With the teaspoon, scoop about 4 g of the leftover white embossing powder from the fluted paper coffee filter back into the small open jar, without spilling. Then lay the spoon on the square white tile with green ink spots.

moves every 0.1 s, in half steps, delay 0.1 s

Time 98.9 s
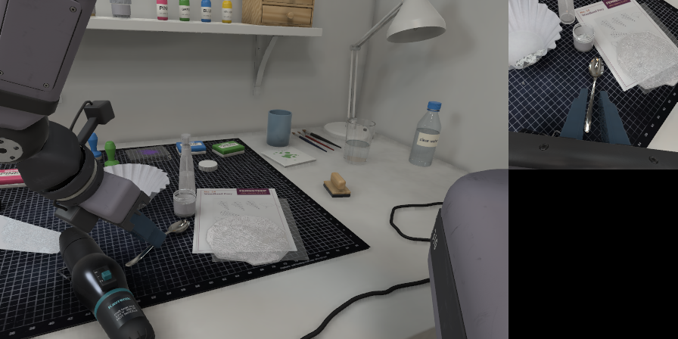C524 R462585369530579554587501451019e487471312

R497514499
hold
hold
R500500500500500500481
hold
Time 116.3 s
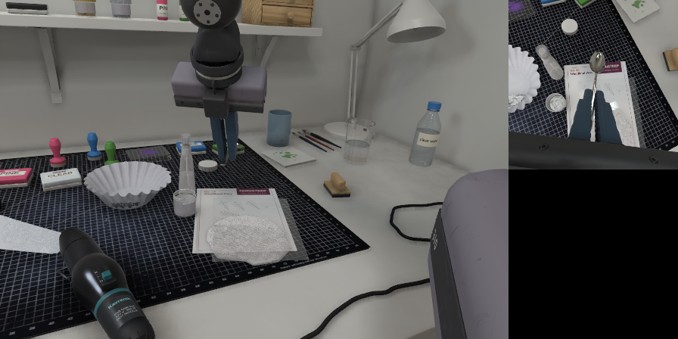C524 R493559404507585552599500485006e521444327

R549522595510504499500
R543526600510502499500
R539526603510500499500
R539526603510498499500
R539524601512498498500
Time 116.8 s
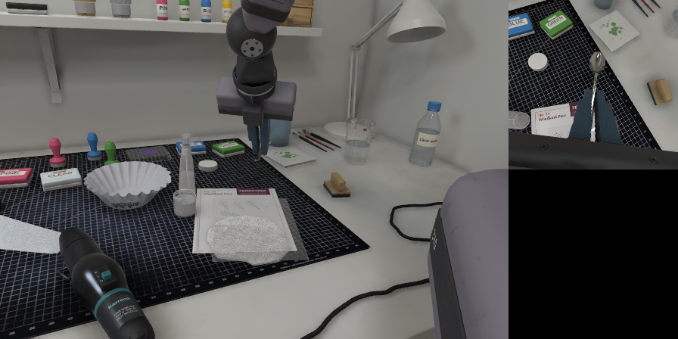C524 R507566430511580559598500482006e525456342

R538526603512498498500
R538526603510500499500
R539526603510500499500
R538524603512498498500
R535522596510498499500
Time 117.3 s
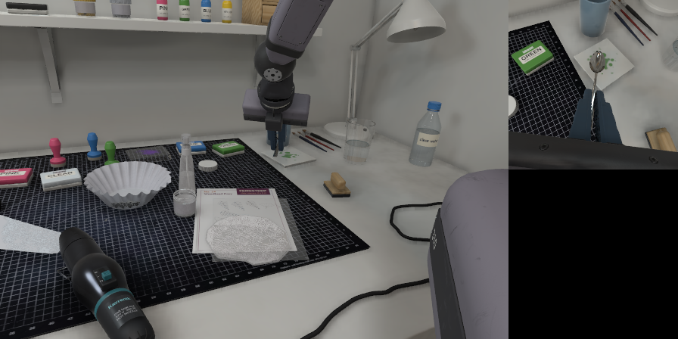C524 R518573457512575566598500482006e530476354

R529520585508498499500
R522514564508498499500
R512508540
R502502518
hold
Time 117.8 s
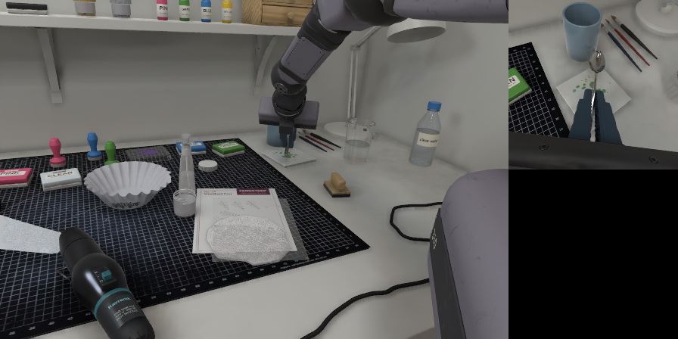C524 R524577474512571570599501483006e533493358

hold
R500500500
R501502502
R503508503502502499500
R503514503504502499500
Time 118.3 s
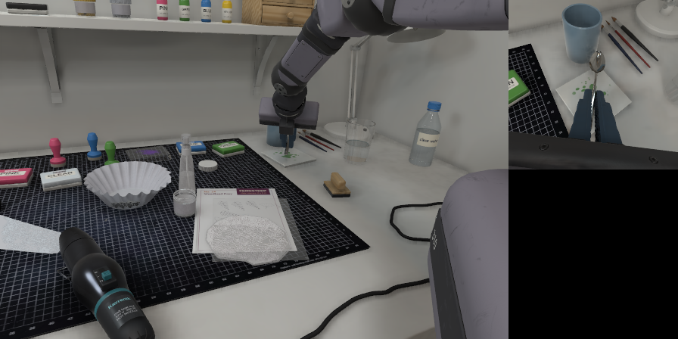C524 R525578475512570570598500483006e533494359

R503520503506502498500
R506522504506504498500
R503520503
R501516502
R500512500
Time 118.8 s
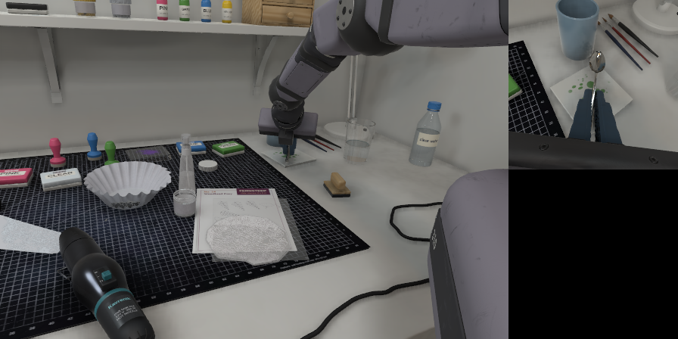C524 R526583475514568572598500480006e533500359

R500510500
hold
hold
hold
hold
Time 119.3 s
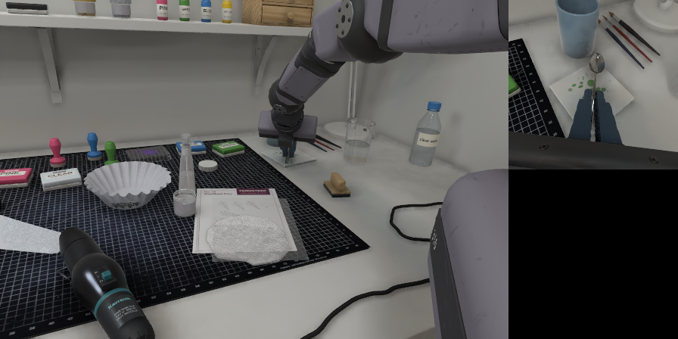C524 R526584475514568572598500481006e533501359

R500504500499500498519
hold
R499498503500500500500
hold
R499496498
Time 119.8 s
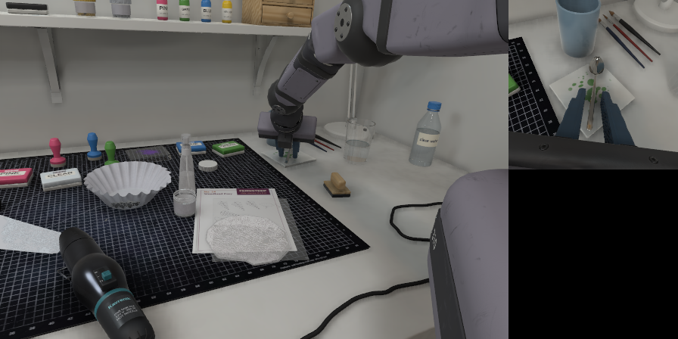C524 R526585476515568572598499480025e533502359

R500492494
R497480486500500500504
R494464477
R493448467500500500514
R493434460
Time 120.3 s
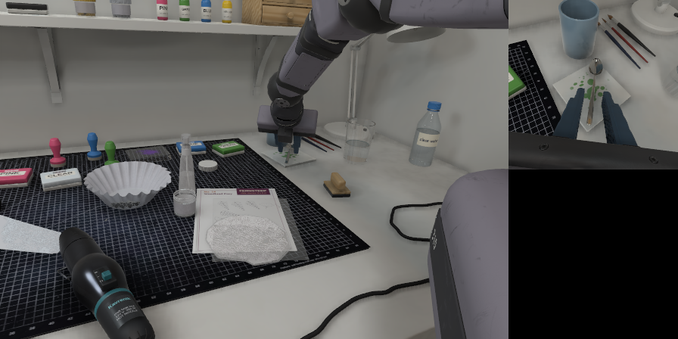C524 R525577471515568572598500481043e532488357

R494426458500500500515
R495426460
R495438468498500501506
R497456478
R498476488
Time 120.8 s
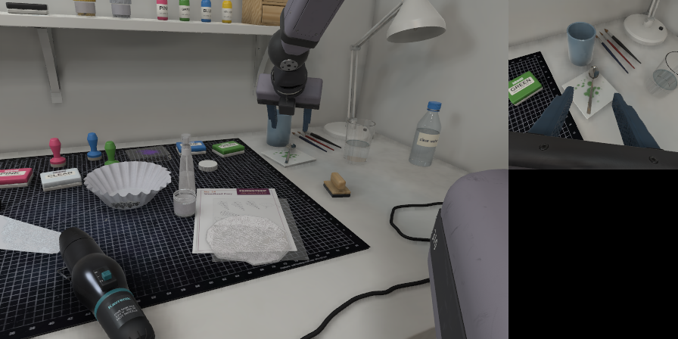C524 R523561462514568572598500481064e532469352

hold
hold
R500500500
hold
hold
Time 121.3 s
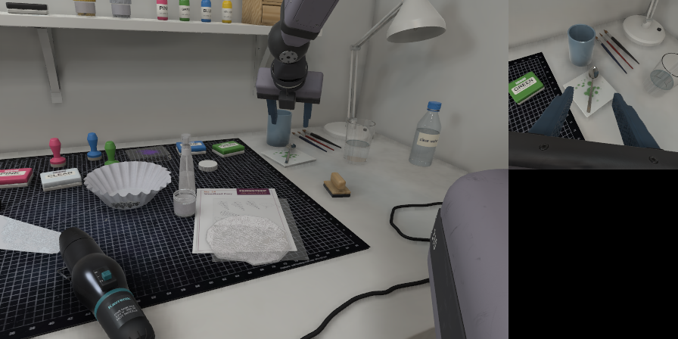C524 R523559461514568572598500481064e532466350

hold
hold
hold
hold
hold
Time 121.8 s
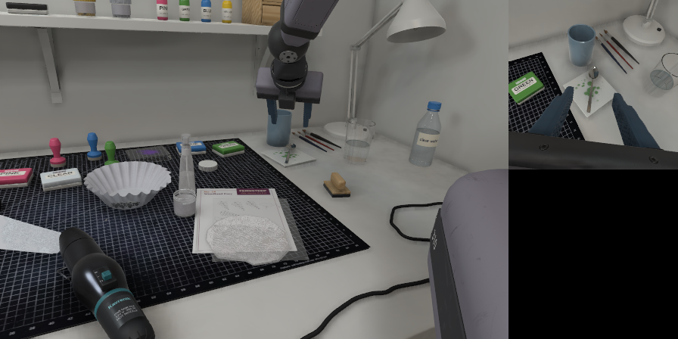C524 R523559461514568572598500481064e532466350

done
